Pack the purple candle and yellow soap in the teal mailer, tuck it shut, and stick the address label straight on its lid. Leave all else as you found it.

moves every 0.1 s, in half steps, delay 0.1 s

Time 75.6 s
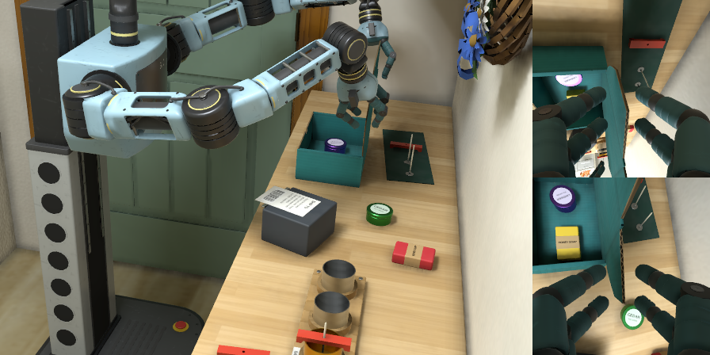C527 R564644607533586539593478469027t519478631i519521631m481521630r481479630e482624552 L581646686514586451597479492026t519521631i519478631m481478631r481522631e499615729

R502530515t500503499i500495499m500495499r500505499 Lt499500500i500501500m500501500r500499500
R499520510t500499500i500501501m500501501r500499501 L497504495t500502501i500498501m500498501r500502501
Lt500504501
Rt500499501
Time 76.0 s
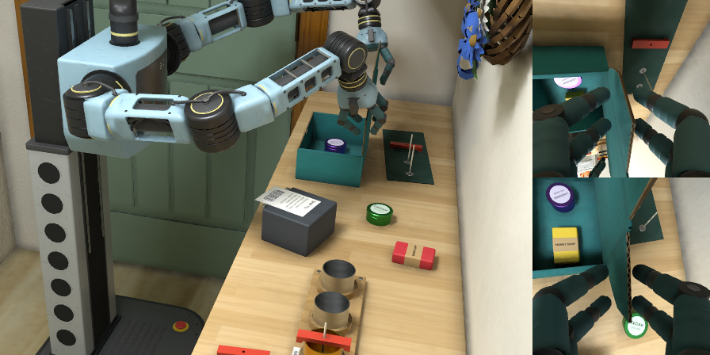C527 R565648609533586539593478469024t519479631i519520631m481520631r481480631e483626552 L580648685514586451597479492024t519520631i519480631m481480631r481520630e499615729

hold
Ri500501500r500499500
hold
Rt500506500i500494500m500495500r500505500 Lt500495500i500504500m500504500r500496500
R496498498501502502500i500494500 L494498499501498502500
R494498499502506503500t500506500i500494500m500495500r500505500 L494498499499494503500t500495500i500504500m500504500r500496500
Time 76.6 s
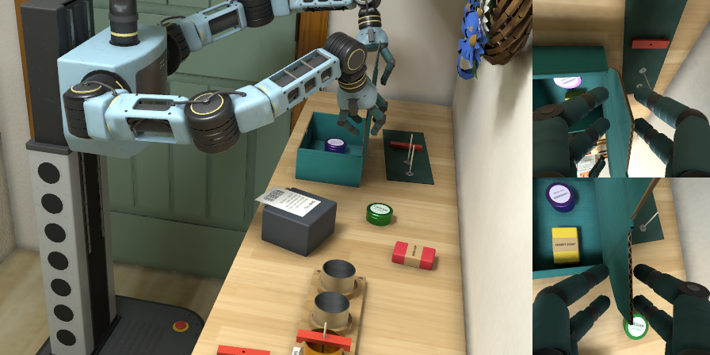C527 R565648609533586540593478469017t519483631i519517631m481518631r481483631e483626552 L580648685514586451597479492020t519517631i519482631m481482631r481518631e499615729

R493498500505510504500t500506500i500494500m500495500r500505500 L492498498499490506500t500495500i500504500m500504500r500496500
R491500501507514507500t500506500i500494500m500495500r500505500 L490498499498486508500t500495500i500504500m500504500r500496500
R488500500509520511500t500506500i500494500m500495500r500505500 L486498500497480514500t500495500i500504500m500504500r500496500
R483498503512528516500t500506500i500494500m500495500r500505500 L483498499496472519500t500495500i500504500m500504500r500496500
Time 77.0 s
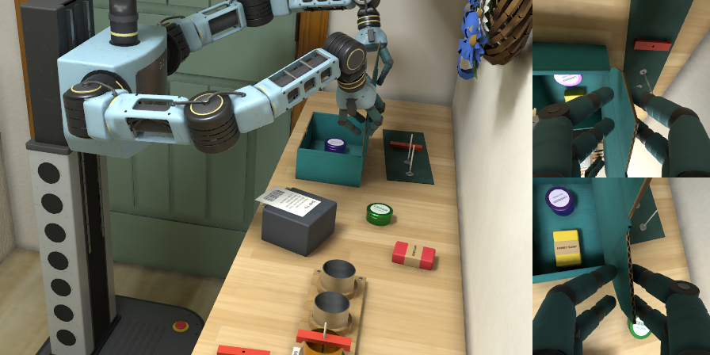C527 R564648610533586540591483462004t519490631i519510631m481512631r481488631e483626552 L580648685514586451599483499010t519512631i519486631m481486631r481514631e498615730

R480498505514538522500t500504500i500494500m500498500r500505500 L477498498495462526500t500499500i500504500m500504500r500496500
R478498509517546527500t500500499m500500499r500505500 L474498495496454531500i500504500m500504500r500496500
R477500512519552531500t500502499i500498499m500498499 L472498494495448534500i500504500m500504500r500496500
R477500517521554529500t500508497i500493496m500490496r500505497 L473498491494446536500i500504500m500499500r500496500
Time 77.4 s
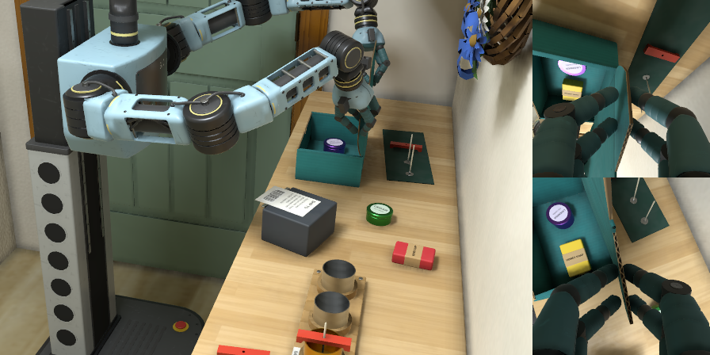C527 R561648611531586540581498442001t518490632i519507632m481514632r481493631e483626551 L576648685512587452598498521006t519513632i519491631m481489631r481509631e497615732

R478498518521556529500t500512495i500488493m500483493r500510494 L474498488494446536500t500499499i500504500r500496500
R480498522519556531500t500514494i500484492m500479491r500513493 L474498485494446536500i500504500r500496500e494488499
R482498521520556532500m500482492r500511494 L475498483494444536500t500494498i500504498m500508497r500496498e494486499
R483498522519556531500m500483493 L477498482494444536500t500489496i500509495m500515494r500492495
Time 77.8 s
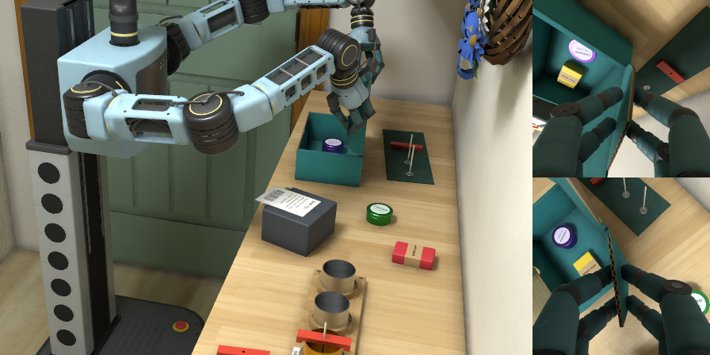C527 R559648614528587540559517421000t518492632i519506631m481510631r481496629e483626552 L573648683510587452586517549003t519514632i519495630m481488631r481505630e495613733

R486500523519556531500m500484493 L477498479494444536500t500486495i500513493m500519492r500487493
R489500524519556531500 L479500478496444535500i500511494
R490502525518556529500 L479500478495444534500m500516493
R490504525519556526500r500513493 L479502478494442532500t500490496i500512493r500488494
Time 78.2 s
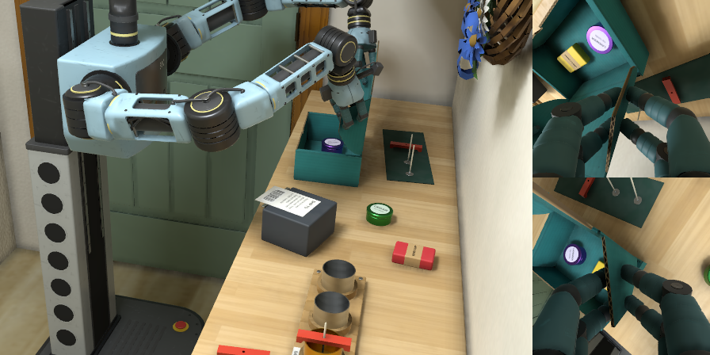C527 R557648617527587540529533410000t518492632i519506631m481510631r481495630e483625553 L570648680508588452562533571000t519511631i519496630m481491631r481505630e494611733

R484508527518558522500 L474506476491442527500m500515493
R477514528517556513500 L469512477490442518500
R466524526511546491500 L458522486486454497500
R455536523504530469500i500487495r500515492 L451534493485470472500i500514492r500490496
